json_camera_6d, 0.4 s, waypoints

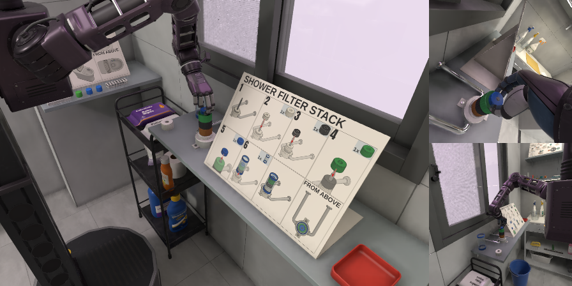R -31 -109 939, 0 81 58, 52 50 -70, 23, tips 13 21 104, 20 57 105, 5 57 105, -8 34 53, -18 33 48. Base. Camera 587, -1 -81 -58
{"arm": {"position": [-0.031, -0.109, 0.939], "rotation": [0.856, -0.305, 0.418, 0.517, 0.497, -0.697], "gripper": 0.023, "thumb": [0.013, 0.021, 0.104], "index": [0.020, 0.057, 0.105], "middle": [0.005, 0.057, 0.105], "ring": [-0.008, 0.034, 0.053], "little": [-0.018, 0.033, 0.048]}, "base": [0.000, 0.000, 0.000]}

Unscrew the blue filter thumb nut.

{"arm": {"position": [-0.030, -0.109, 0.939], "rotation": [0.356, -0.544, 0.759, 0.934, 0.204, -0.292], "gripper": 0.008, "thumb": [0.014, 0.038, 0.099], "index": [0.019, 0.048, 0.102], "middle": [0.005, 0.049, 0.102], "ring": [-0.008, 0.033, 0.050], "little": [-0.017, 0.033, 0.045]}, "base": [0.000, 0.000, 0.000]}
